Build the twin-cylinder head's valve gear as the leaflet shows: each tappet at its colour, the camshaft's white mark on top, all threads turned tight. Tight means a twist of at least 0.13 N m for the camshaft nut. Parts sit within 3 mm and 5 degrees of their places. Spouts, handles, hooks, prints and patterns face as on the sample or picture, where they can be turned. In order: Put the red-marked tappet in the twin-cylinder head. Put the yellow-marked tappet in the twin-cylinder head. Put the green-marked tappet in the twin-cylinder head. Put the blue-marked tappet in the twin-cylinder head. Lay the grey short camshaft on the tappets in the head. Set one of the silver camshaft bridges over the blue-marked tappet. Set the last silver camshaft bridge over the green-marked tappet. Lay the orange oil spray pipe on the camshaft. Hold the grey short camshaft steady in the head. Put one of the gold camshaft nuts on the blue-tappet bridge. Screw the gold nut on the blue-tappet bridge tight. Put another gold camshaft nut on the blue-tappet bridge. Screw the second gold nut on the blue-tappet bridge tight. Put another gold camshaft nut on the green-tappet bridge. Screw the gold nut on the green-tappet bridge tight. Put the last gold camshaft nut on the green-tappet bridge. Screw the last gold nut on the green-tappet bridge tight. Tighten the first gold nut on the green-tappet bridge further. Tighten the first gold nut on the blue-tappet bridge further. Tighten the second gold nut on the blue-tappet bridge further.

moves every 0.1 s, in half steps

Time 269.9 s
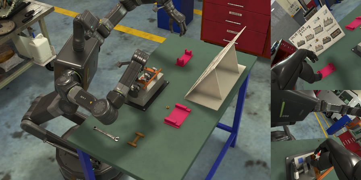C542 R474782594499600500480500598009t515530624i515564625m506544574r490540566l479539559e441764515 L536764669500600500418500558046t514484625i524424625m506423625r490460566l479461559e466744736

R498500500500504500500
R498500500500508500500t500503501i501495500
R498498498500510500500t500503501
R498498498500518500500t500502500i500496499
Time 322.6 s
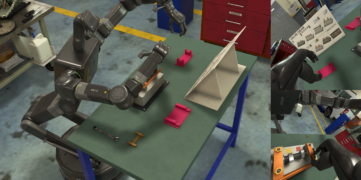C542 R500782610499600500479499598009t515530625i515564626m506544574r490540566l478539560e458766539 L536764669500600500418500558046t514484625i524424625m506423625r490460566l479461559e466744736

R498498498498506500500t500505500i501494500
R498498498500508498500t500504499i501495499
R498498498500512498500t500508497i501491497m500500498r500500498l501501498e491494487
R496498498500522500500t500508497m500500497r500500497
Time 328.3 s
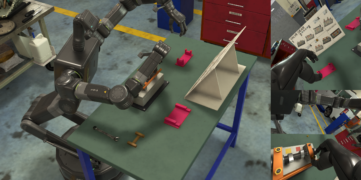C542 R500782610500600500480500598007t515531624i515562626m506543574r490540566l479539560e458765539 L536764669500600500418500558046t514484625i524424625m506423625r490460566l479461559e466744736

R496498498500506500500t501505499i501495499
R496498498500510500500t501510497i501491497m500500497r500500497l500500498
R498498498500520500500t501512496i502488496
R498498498500532500500t501509497i501492497m500500497r500500497l501500497e486492477
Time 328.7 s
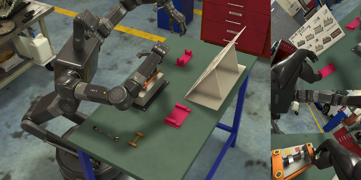C542 R500782610500600500488500599002t515534624i516559625m506544572r490540564l479539558e457765537 L536764669500600500418500558046t514484625i524424625m506423625r490460566l479461559e466744736

R496498498500552500500t501505499i501496499m500500497r500500497l501501497
R496498498500572500500t501505499i501496499m500500497
R496496498500590500500t502506498i501495498m500500497r500500497l500500498
R496496498500602498500t502508498i501492498m500500497r500500497l500500498e463452465
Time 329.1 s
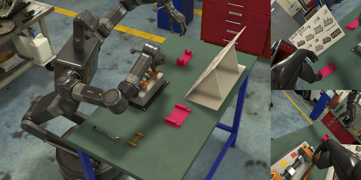C542 R500782610499600500537501593001t515535624i516559625m506544569r490540561l479540555e451761528 L536764669500600500418500558046t514484625i524424625m506423625r490460566l479461559e466744736

R496498500500604498500t502509497i501491497m500500497l500500498
R496496500500606500500t501510497i501489497m500500497r500501498l500501498
R498498500500608500500t502511496i502488495m500500497r500501498l500501498
R498498500500610500500e504430547
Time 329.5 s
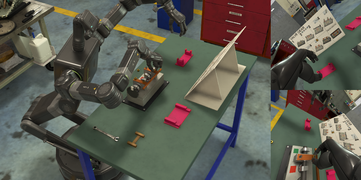C542 R500782610500600500591501541000t514536624i516558625m507544565r490541558l479540552e447749528 L536764669500600500418500558046t514484625i524424625m506423625r490460566l479461559e466744736

R498496498500612500500t503513496i502488495m500501498r499501499l500501499
R496496498500614500500i501488496r499501499
R496496500500616498500e524450596
R496498500500618498500e513440608
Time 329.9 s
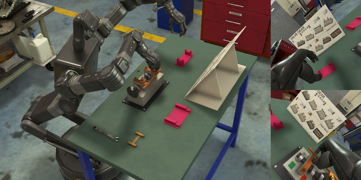C542 R500782610500600500592500460001t515536624i516558625m507545563r490542556l478541551e451736544 L536764669500600500418500558046t514484625i524424625m506423625r490460566l479461559e466744736

R496498500500616500500t503511497i502490497r500501499e496428618
R498496498500616500500t503513496i502488496e493442622
R498496500500618500500t503509498i501492498e521500602
R498498498500618500500t503508498i501493498e526520589
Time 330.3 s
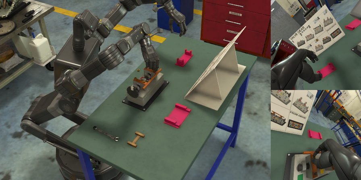C542 R500782610500600500531500405001t515536624i516558625m507545563r490543556l478541551e451727567 L536764670500600500418500558046t514484625i524424625m506423625r490460566l479461559e466744736

R498500498500608500500e506502589
R496498498498592500500t502507498i501494498e486484589
R498498500500562498500t502505498i500496498r500500501e488490567
R498496498500528498500t502504499i500498499m500500502r500500502l500500501
